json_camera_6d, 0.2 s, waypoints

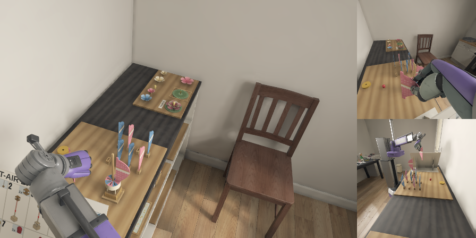R -325 143 885, -40 36 84, 83 -25 50, 0, tips 15 41 122, 23 54 121, 7 54 122, -8 29 64, -17 31 56. Base. Camera 1026, 13 -77 -63
{"arm": {"position": [-0.325, 0.143, 0.885], "rotation": [-0.391, -0.900, 0.194, 0.828, -0.252, 0.502], "gripper": 0.000, "thumb": [0.015, 0.041, 0.122], "index": [0.023, 0.054, 0.121], "middle": [0.007, 0.054, 0.122], "ring": [-0.008, 0.029, 0.064], "little": [-0.017, 0.031, 0.056]}, "base": [0.000, 0.000, 0.000]}

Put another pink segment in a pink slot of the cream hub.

{"arm": {"position": [-0.325, 0.143, 0.885], "rotation": [-0.391, -0.900, 0.194, 0.828, -0.252, 0.502], "gripper": 0.000, "thumb": [0.017, 0.050, 0.118], "index": [0.022, 0.049, 0.119], "middle": [0.006, 0.049, 0.119], "ring": [-0.008, 0.029, 0.062], "little": [-0.016, 0.031, 0.058]}, "base": [0.000, 0.000, 0.000]}
